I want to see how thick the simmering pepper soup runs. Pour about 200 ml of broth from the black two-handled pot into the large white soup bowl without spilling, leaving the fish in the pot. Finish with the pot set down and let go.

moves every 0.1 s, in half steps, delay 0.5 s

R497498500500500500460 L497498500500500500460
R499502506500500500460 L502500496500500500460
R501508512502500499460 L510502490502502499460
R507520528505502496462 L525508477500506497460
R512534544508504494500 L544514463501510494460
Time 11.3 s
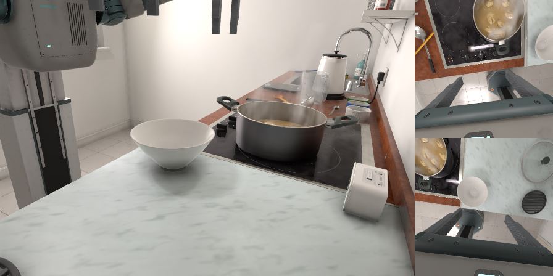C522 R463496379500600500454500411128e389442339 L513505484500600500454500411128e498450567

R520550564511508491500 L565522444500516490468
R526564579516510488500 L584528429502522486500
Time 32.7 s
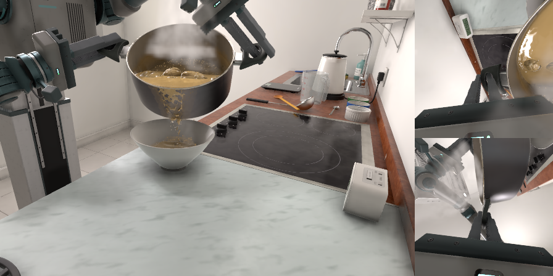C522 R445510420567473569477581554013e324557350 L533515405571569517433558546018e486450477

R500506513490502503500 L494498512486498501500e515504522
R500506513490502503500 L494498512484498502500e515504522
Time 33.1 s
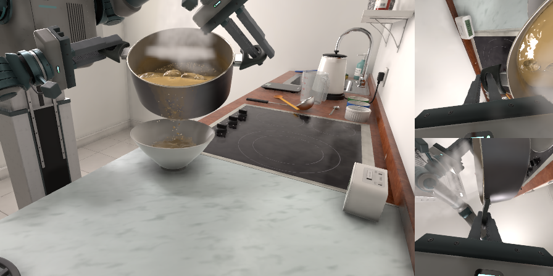C522 R446511422567478571476584548013e325553347 L533515406570570513433560542018e489449481

R499504508492502503500 L493498508487500503500e511506517
R499504508494502502500 L495496507488498501500e510506515
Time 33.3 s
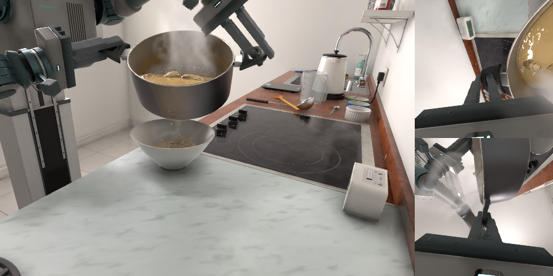C522 R446512422567481572476586545013e325550344 L533516407570570510432562540018e490449483

R499502508495502504500 L496496508488498501500e510506513
R499500508497502502500 L495496507e506504508
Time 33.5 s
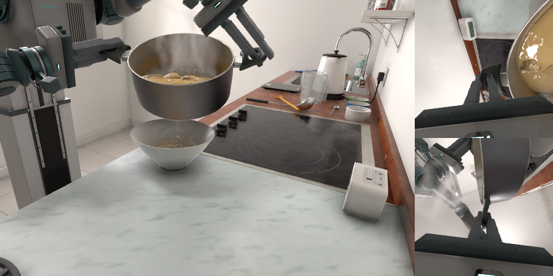C522 R446513423567484573476588541013e326548342 L533516407570571507432563537018e491449485

Le502504503
L495494507
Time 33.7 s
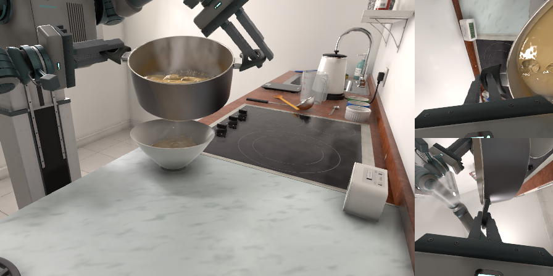C522 R446514424567487573475589539013e326545340 L533517408570572505432564535018e492449488

hold
hold
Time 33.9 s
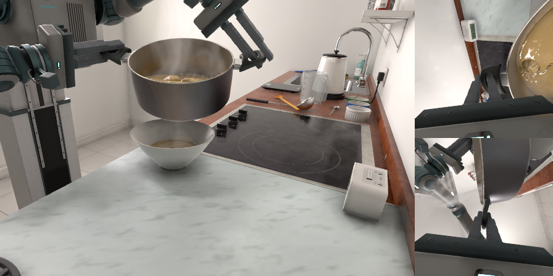C522 R446515424567489573475590536013e327542338 L533517408570572503432565533018e493449489

hold
hold
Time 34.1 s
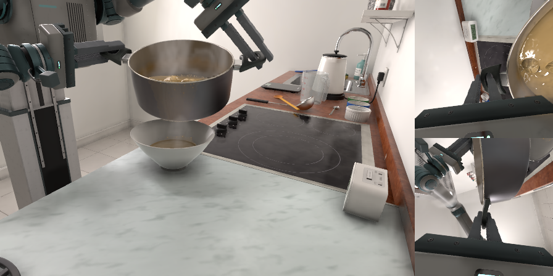C522 R446515424567491573475591534013e327540337 L533518408569572501431565532018e494450490

hold
hold
